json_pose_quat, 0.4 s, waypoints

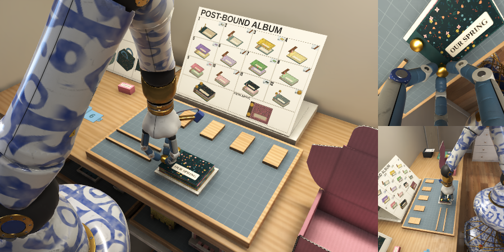R 410 14 80, 0 1 -100, -97 -24 0, 15, tips 0 -14 147, 15 9 147, -13 7 146. Base. Camera -47 -367 658, 65 43 -63, 55 -83 0
{"arm": {"position": [0.410, 0.014, 0.080], "rotation": [0.002, -0.787, 0.617, 0.001], "gripper": 0.015, "thumb": [0.000, -0.014, 0.147], "index": [0.015, 0.009, 0.147], "middle": [-0.013, 0.007, 0.146]}, "base": [0.000, 0.000, 0.000]}

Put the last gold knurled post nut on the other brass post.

{"arm": {"position": [0.412, 0.013, 0.071], "rotation": [0.003, -0.786, 0.618, -0.003], "gripper": 0.000, "thumb": [0.000, -0.007, 0.143], "index": [0.006, 0.003, 0.142], "middle": [-0.007, 0.004, 0.142]}}
